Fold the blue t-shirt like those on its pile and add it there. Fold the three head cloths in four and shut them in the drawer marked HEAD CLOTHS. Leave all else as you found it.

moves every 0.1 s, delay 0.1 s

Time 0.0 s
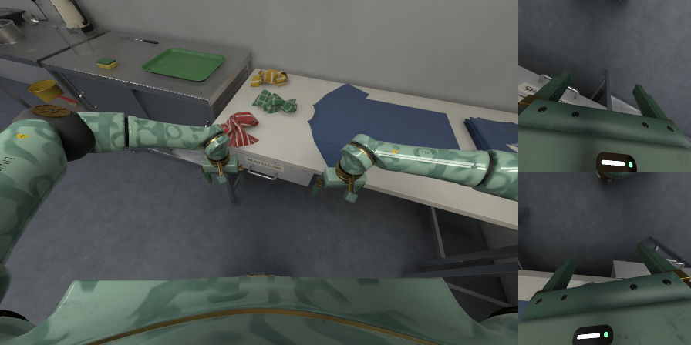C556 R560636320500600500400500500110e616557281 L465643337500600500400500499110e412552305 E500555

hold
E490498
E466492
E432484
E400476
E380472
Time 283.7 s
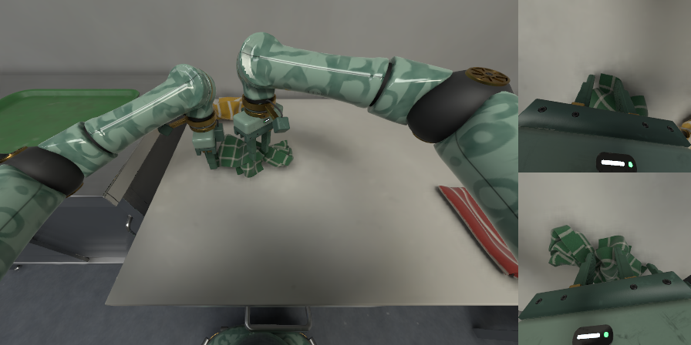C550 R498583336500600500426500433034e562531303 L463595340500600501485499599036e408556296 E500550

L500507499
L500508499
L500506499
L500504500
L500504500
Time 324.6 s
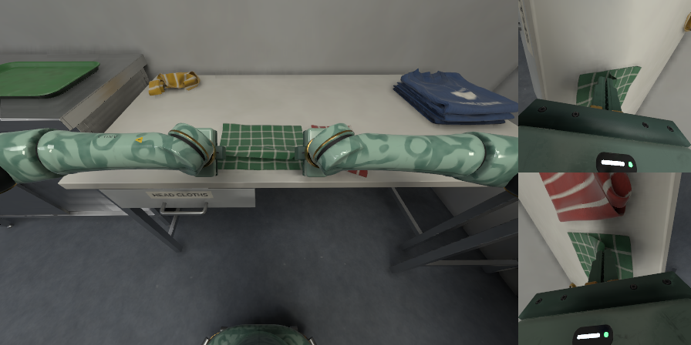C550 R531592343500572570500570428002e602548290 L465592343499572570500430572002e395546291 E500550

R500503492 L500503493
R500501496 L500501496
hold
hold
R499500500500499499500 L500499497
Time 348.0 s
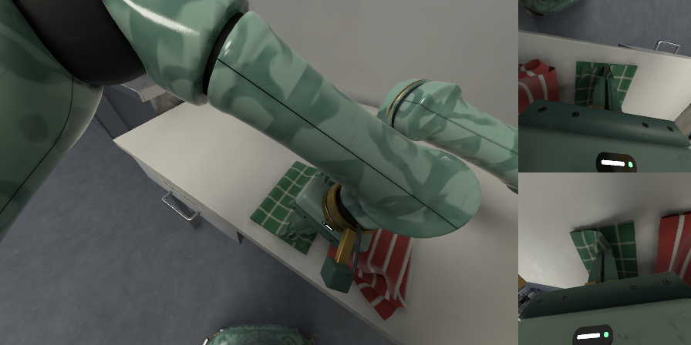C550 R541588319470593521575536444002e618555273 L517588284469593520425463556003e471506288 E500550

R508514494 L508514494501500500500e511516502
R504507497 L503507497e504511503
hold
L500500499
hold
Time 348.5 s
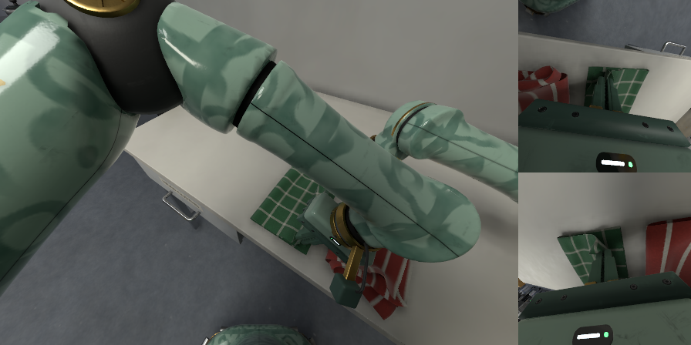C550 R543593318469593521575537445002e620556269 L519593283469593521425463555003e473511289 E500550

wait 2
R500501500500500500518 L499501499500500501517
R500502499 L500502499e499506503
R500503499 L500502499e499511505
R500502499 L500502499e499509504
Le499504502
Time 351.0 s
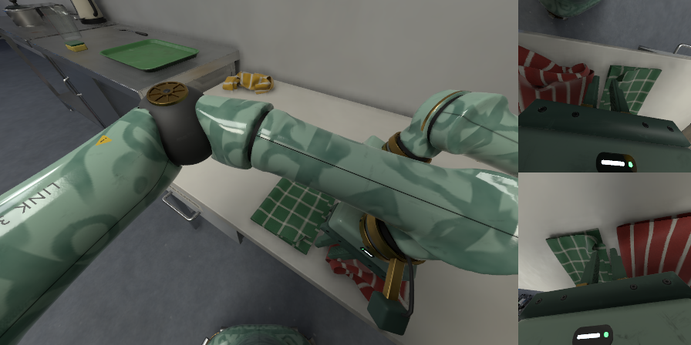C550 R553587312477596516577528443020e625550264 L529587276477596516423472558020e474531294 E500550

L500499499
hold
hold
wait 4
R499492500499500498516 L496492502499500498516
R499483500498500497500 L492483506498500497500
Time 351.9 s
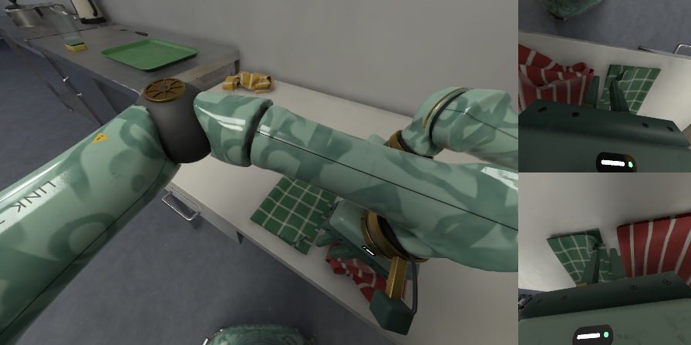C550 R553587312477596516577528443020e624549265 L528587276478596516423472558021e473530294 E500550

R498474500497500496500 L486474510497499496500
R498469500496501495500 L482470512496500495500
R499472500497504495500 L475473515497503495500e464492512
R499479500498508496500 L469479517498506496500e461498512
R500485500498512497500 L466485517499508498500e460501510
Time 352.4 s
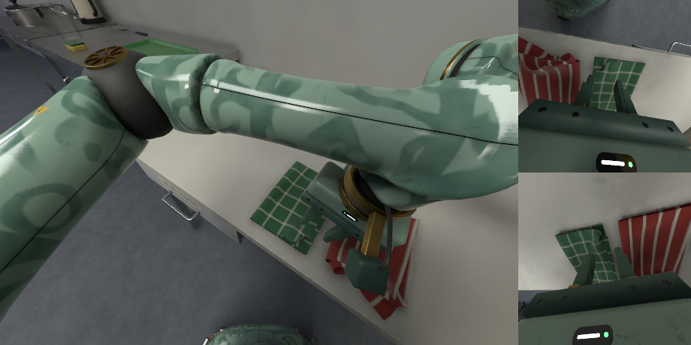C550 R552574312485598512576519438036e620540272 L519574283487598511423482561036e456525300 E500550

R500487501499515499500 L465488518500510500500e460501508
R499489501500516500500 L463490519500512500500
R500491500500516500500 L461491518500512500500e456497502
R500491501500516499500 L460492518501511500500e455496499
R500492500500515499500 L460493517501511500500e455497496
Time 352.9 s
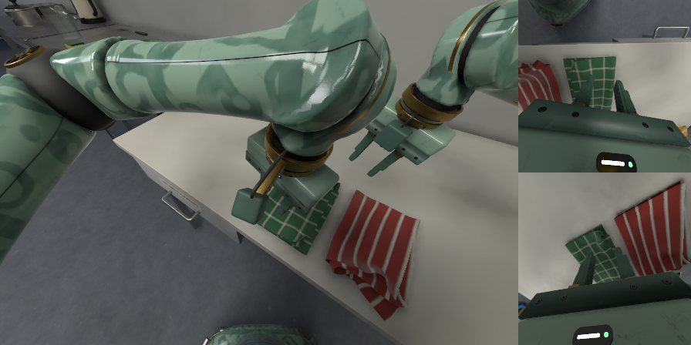C550 R552568312490598514556517419036e619534274 L499568293491599513436484575036e432525303 E500550

R500494500500514500500 L460494517500511500500e455499494
R500495500500514500500 L460495517500510500500
R500495500500514500500 L459496516500510501500e456503489
R500495500500513500500 L459496515500510501500e457503486
R500496499500513500500 L459496515501509500500
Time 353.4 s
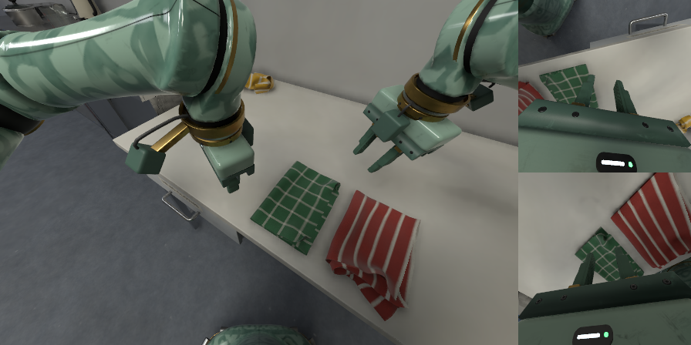C550 R552565313494598516533517407036e618530274 L478565301495599515452484586036e408526297 E500550

R500497500500512499500 L459497515501509500500e457506480
R500497500500512499500 L458498514500509500500
R500497499500512500500 L458498513500508500500
R501499499500512500500 L459499513500508500500
R501499500500511500500 L460499513501508500500e471508476
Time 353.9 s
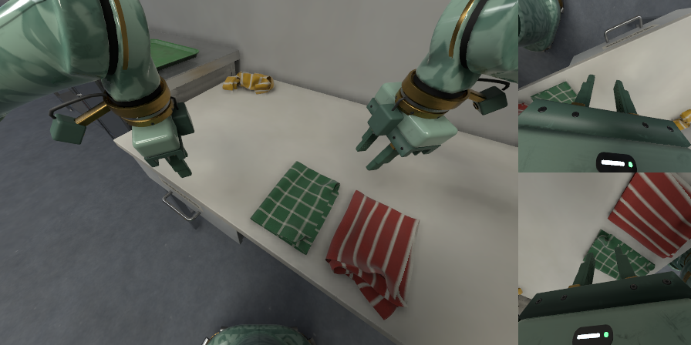C550 R552564313498599517511517402036e617526275 L456564309499599516466484593036e387532286 E500550

R500499500500508500500 L467499510501506500500
R500499499500506500500 L476499506501504500500
L487500503500502501500
hold
hold
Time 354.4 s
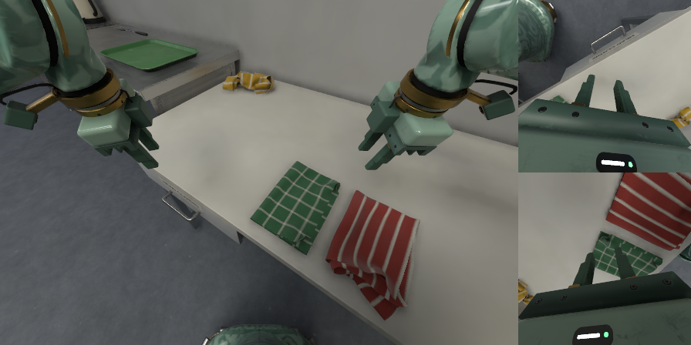C550 R553564313500599517499517401036e617525275 L443564313501599517474484595036e380535279 E500550

L501499499500500500500
hold
B501501500
B502502500
B503504500
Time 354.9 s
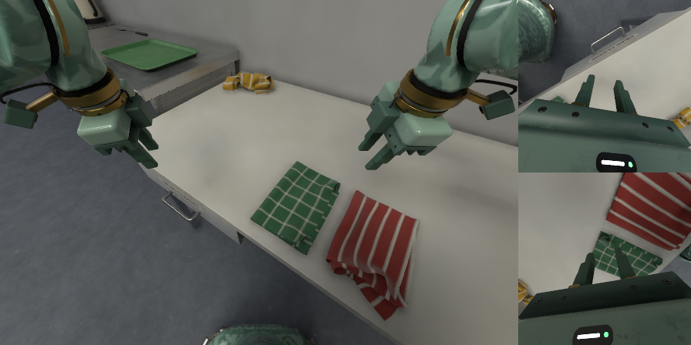C550 R553564313500599517499517401036e617525275 L443563313500599517474484595036e380534279 E500550

B505507501
B507509501
B508510500
B509512500
B510514501
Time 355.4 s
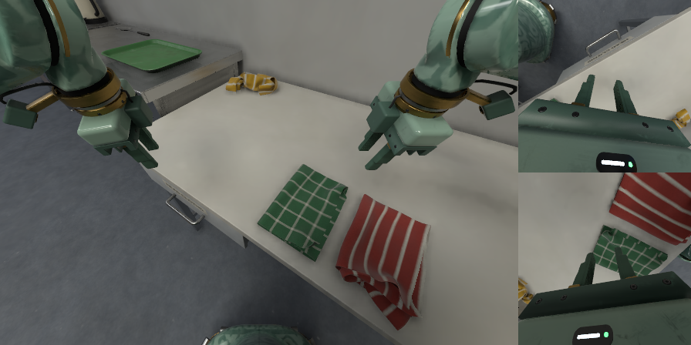C550 R552564313500599517499517401036e617525275 L443563313500599517474484595036e379534279 E500550

B512516501
L499500500 B513517501
B514519501
B516521501
B517522501
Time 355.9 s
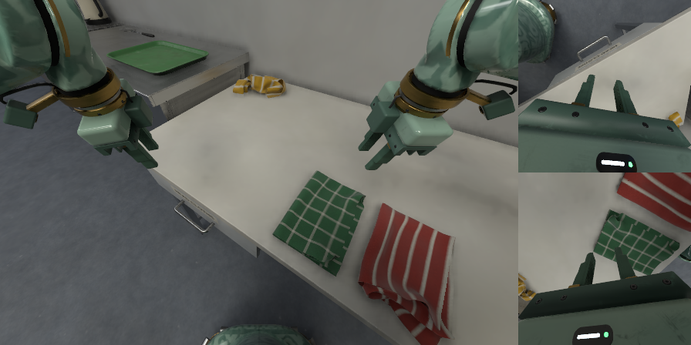C550 R553564313500599517499517401036e617525275 L443563313500599517474484595036e380534279 E500550

B518523502
B518525502
B519526501
B521527501
B522528501
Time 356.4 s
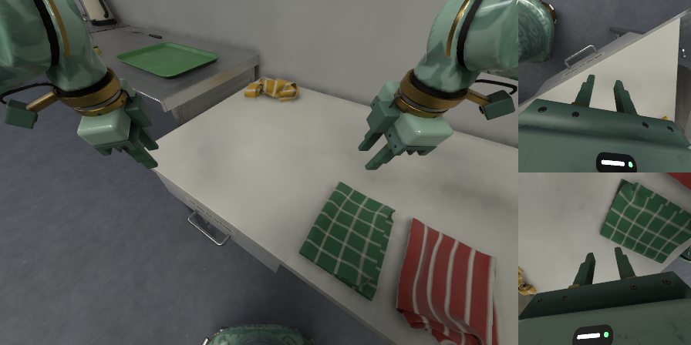C550 R553563313500599517499517401036e617525275 L443563313500599517474484595036e380534279 E500550

B522529502
B522530502
B523531502
B524532501
B524532501
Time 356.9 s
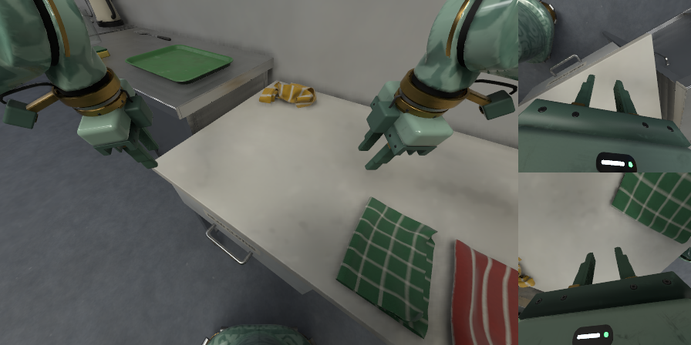C550 R553564313500599517499517401036e617525275 L443563313500599517474484595036e380534279 E500550

B524532502
B524532502
B524533502
B525533502
B525533502
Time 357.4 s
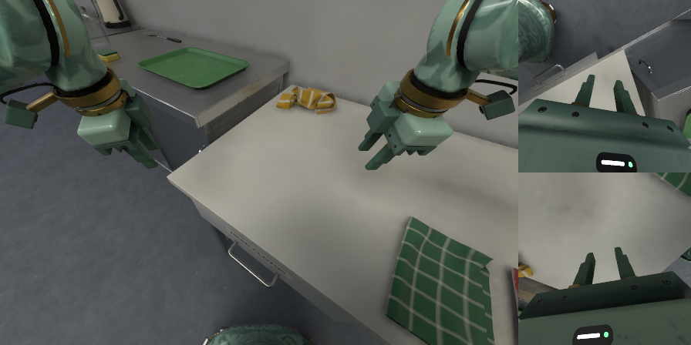C550 R553563313500599517499517401036e617525275 L443563313500599517474484595036e380534279 E500550

B524532502
B524532501
B524532501
B524531502
B523530502
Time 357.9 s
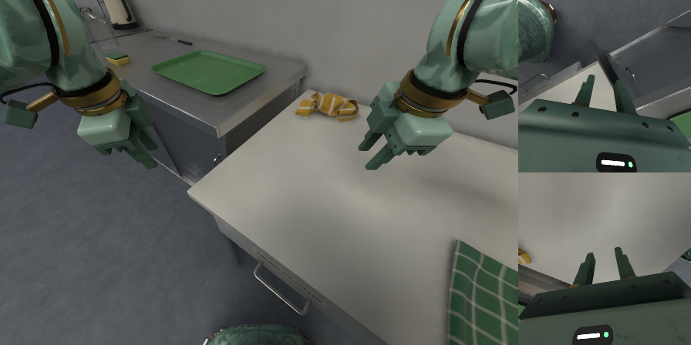C550 R553564313500599517499517401036e617525275 L443563313501599517474484595036e380534279 E500550

B522530502
B521529502
B521528501
B521527501
B520526501
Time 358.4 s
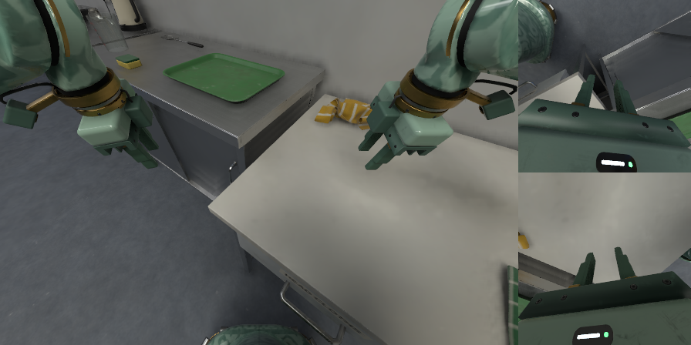C550 R553564313500599517499517401036e617525275 L443563313500599517474484595036e380534279 E500550

B518524502
B517523502
B516522501
B515520501
B514518501
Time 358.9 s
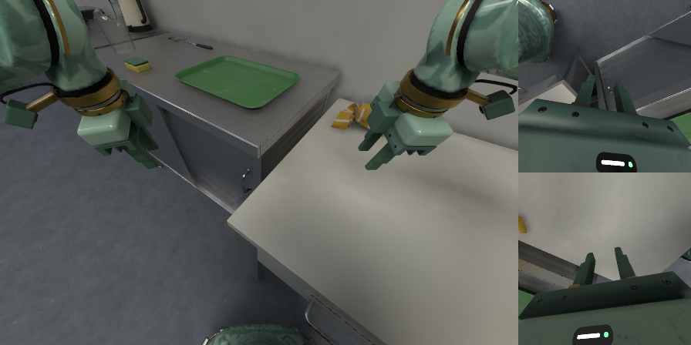C550 R553564313500599517499517401036e617525275 L443564313501599517474484595036e380534279 E500550

B513517501
B511515501
B510513501
B509512500
B507510500
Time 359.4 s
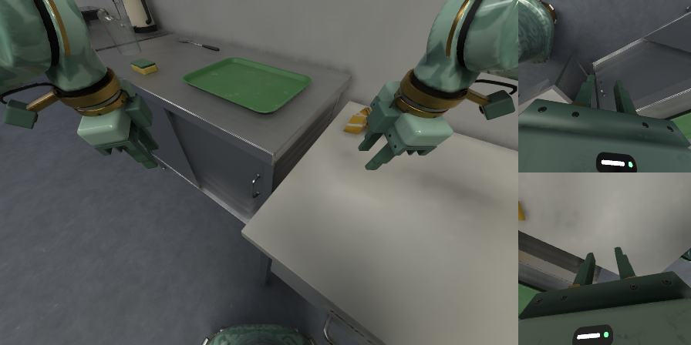C550 R553564313500599517499517401036e617525275 L443563313500599517474484595036e380534279 E500550

B506508500
B505506501
B503504500
hold
hold
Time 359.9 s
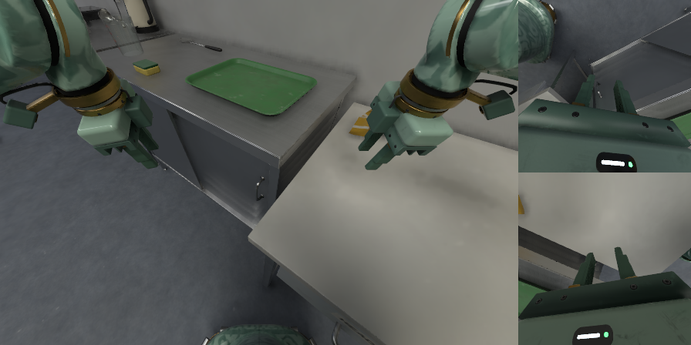C550 R553564313500599517499517401036e617525275 L443564313501599517474484595036e380534279 E500550

hold
hold
hold
R505499500500503501500
R510499501500508502500
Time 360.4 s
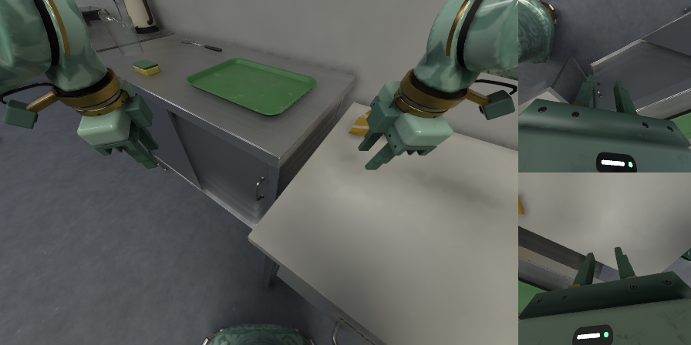C550 R553563313500599517498517401036e617525274 L443563313500599517474484595036e380534279 E500550

R516500503501512502500
R521500505501515502500
R524500507500517503500
R524501508500517504500
R524502509501517503500
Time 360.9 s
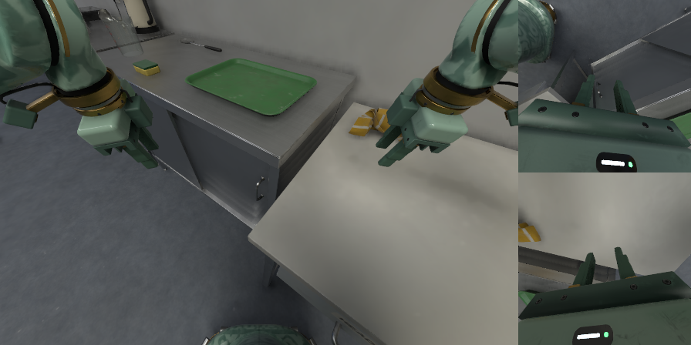C550 R564564316499598518470517406036e623527267 L443563313501599517474484595036e380534279 E500550

R524501511501517503500
R524501512500516503500
R524502514500516503500
R524503515501517503500
R524503515501517503500
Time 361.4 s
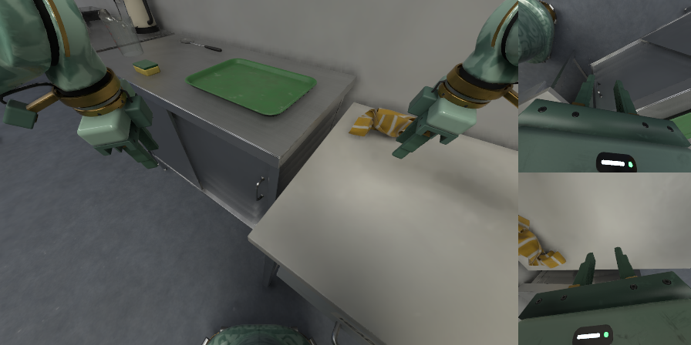C550 R577565323499598519442514420036e626529262 L443563313500599517474484595036e380534279 E500550

R525502516501517503500
R525503518501517503500
R525504519501517503500
R525504519501516503500
R525503519501516503500
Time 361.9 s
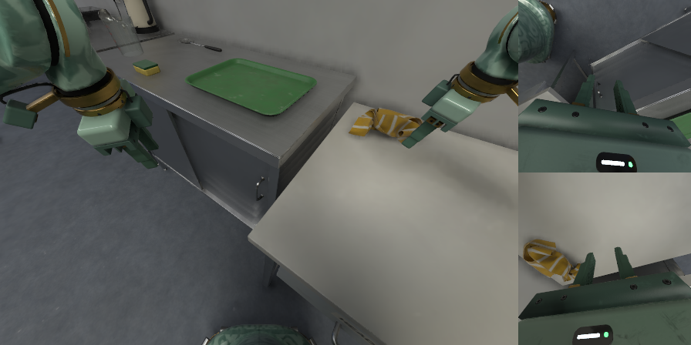C550 R591567333499598520419511442036e627531262 L443563313500599517474484595036e380534279 E500550

R526504520501517503500
R528508524500517503500
R529512528499515503500
R529515530499514502500
R527517530500513502500
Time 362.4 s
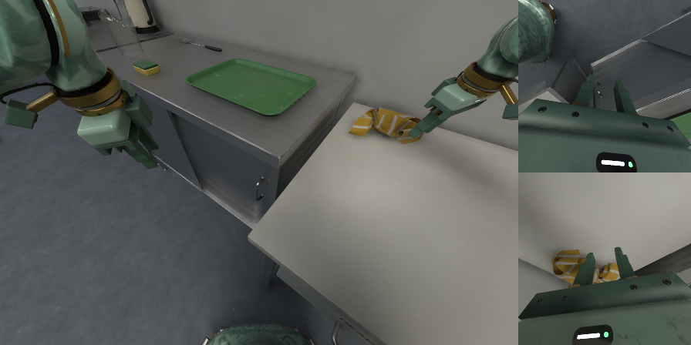C550 R606573346498598519405505468036e623533267 L443563313500599517474484595036e380534279 E500550

R526519530500512502500
R525520531500512501500
R524521532500511501500
R523520531500510501500
R519516525500509501500
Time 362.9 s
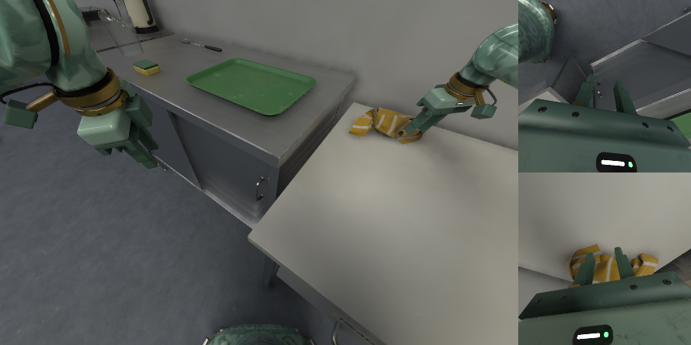C550 R620584363498599517401500489036e612536282 L443563313500599517474484595036e380534279 E500550

R513512518501506500500
R506506510501503500500
hold
hold
hold
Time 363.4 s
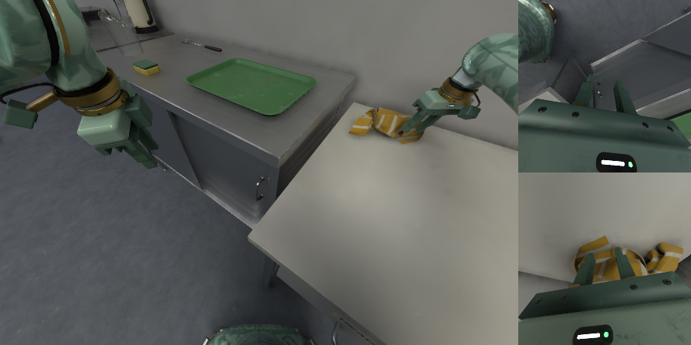C550 R623587368498599517400499495036e603537289 L443563313500599517474484595036e380534279 E500550

hold
hold
R500502499500497499500
R500507499500494499500
R499512500501491500500
R498515500501490500500
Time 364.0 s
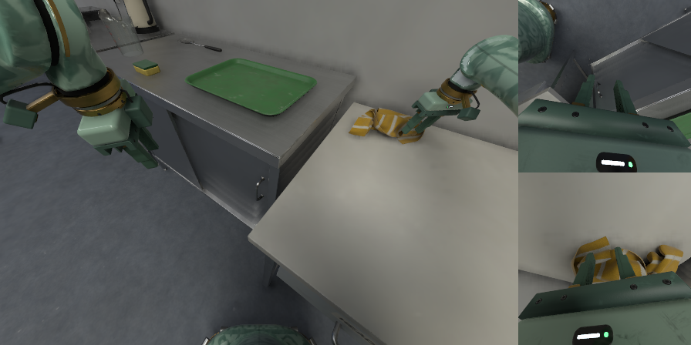C550 R623589368499599517401501489036e604539289 L443563313500599517474484595036e380534279 E500550

R499513499500491499500
R500510499500493499500
hold
R500501500500498500500
hold
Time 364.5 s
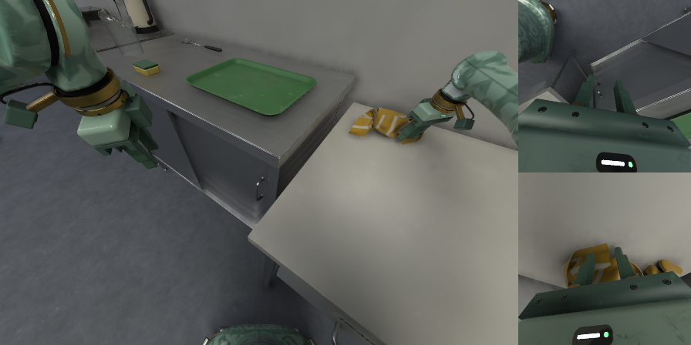C550 R623595368497598517403501477036e603541289 L443563313500599517474484595036e380534279 E500550

hold
R500499499
hold
R500503499
R500507500
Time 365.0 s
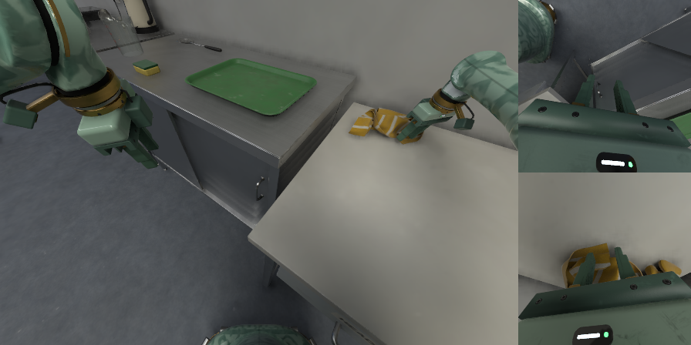C550 R623595368497598517403501476036e603541289 L443563313500599517474484595036e380534279 E500550

R500508500
R500506500
R500503500
R500502500
hold
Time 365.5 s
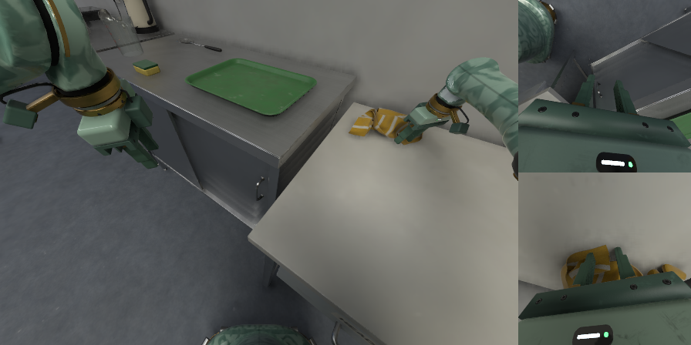C550 R623598368497598517403501476036e602543290 L443563313500599517474484595036e380534279 E500550

hold
hold
R500502500
hold
hold
R499502499500500500493
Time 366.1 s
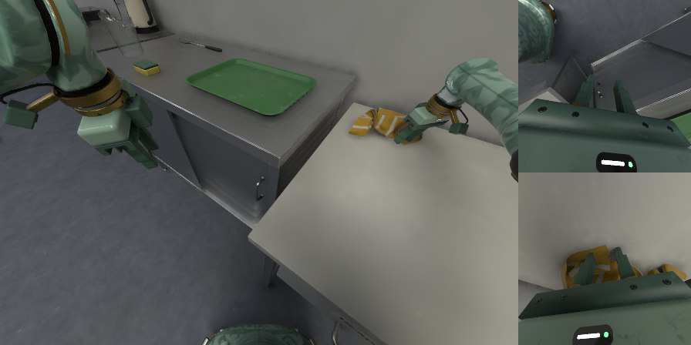C550 R623598368497598517403502476036e602543290 L443564313501599517474484595036e380535279 E500550

hold
R500502499500500501493
hold
R500502500500500500493
hold
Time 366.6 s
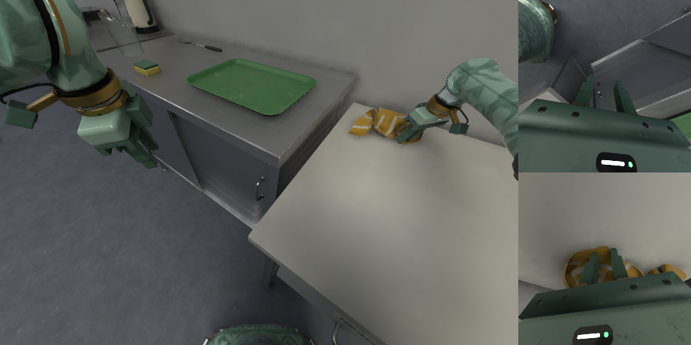C550 R623598368498598517403502476016e603543290 L443563313500599517474484595036e380534279 E500550

R499503499500500500494
hold
R500502499500500501496
hold
R500503500500500500497
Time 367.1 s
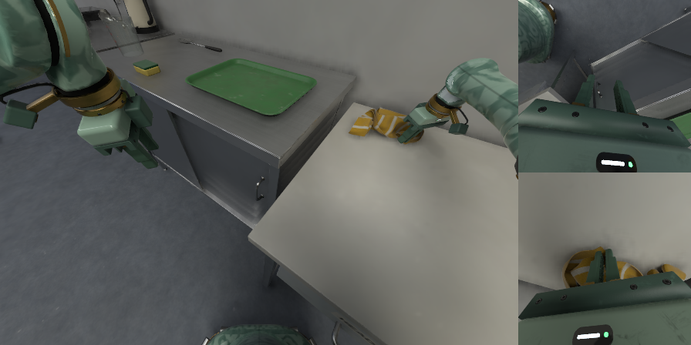C550 R623598368497598518403501476006e603543289 L443563313500599517474484595036e380534279 E500550

hold
R500503500
hold
R500502500
R500502500499500500504
hold
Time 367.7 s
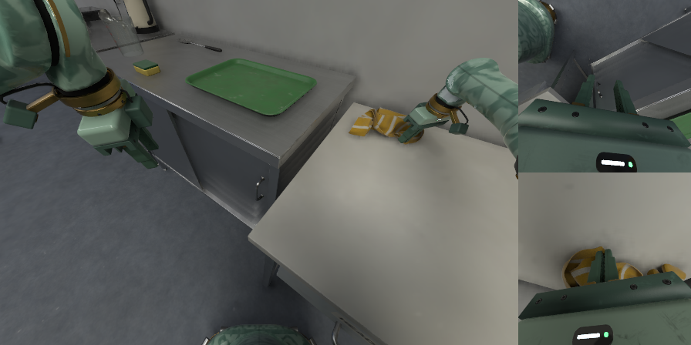C550 R623598368497598517403502476004e602543290 L443563313500599517474484595036e380534279 E500550

R500502500500500500500
hold
hold
hold
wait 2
R500495496
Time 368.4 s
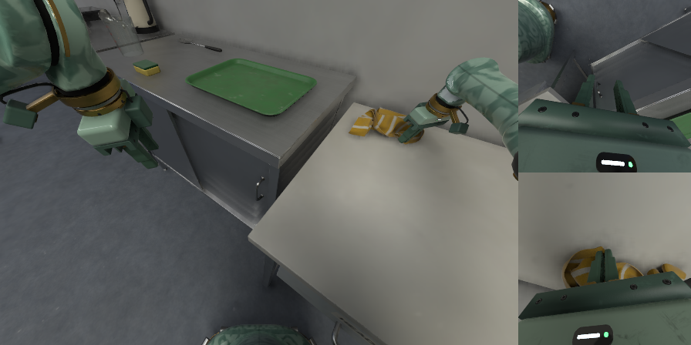C550 R623598368497598517403501476004e602543290 L443563313500599517474484595036e380534279 E500550

R499486493500499500500
R499475487500498500504
R499467482500497500500
R499466476499496500500
R499469472499496500500
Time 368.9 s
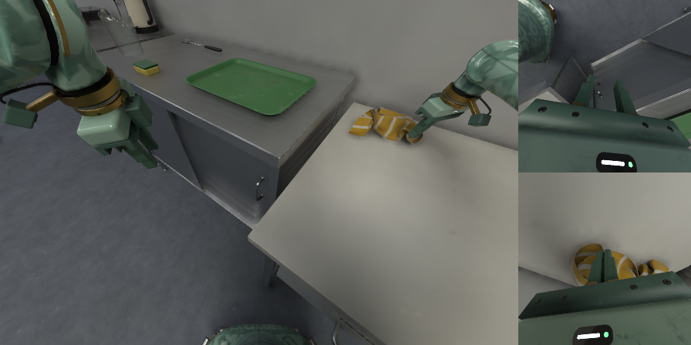C550 R622585361497598518404502472002e614538280 L443563313501599517474484595036e380534279 E500550

R500474469500496499500
R501476466500496499500
R502478464499496499500
R502480464499496499500
R501484463499496499500
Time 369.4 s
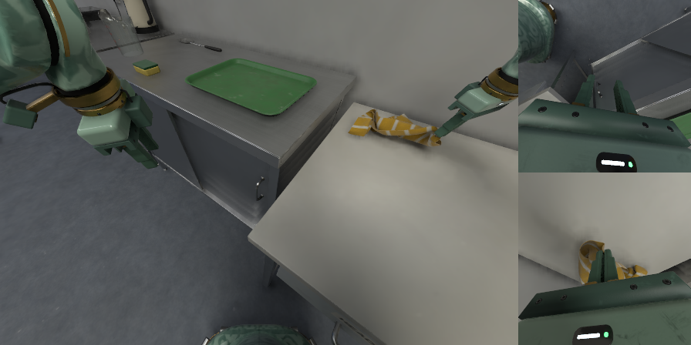C550 R623573343499598518406505465002e626535263 L443563313501599517474484595036e380534279 E500550

R500486461499496500500
R500489459499497500500
R500492459499497499500
R499494459498497499500
R498496459498497499500
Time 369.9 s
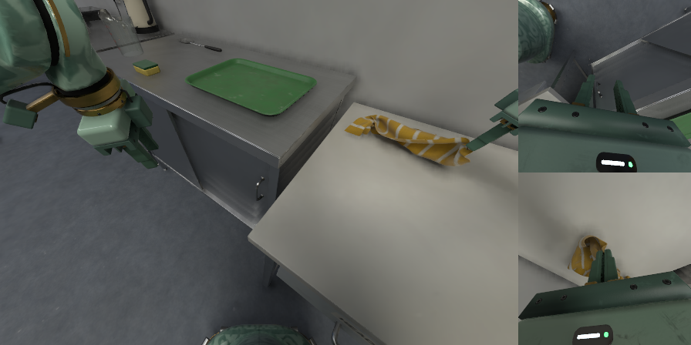C550 R622568323500598517409507460002e633535245 L443563313501599517474484595036e380534279 E500550

R498496458498497499500
R498496458498497499500
R498497459498497499500
R498498460498497499500
R498499467498498500500
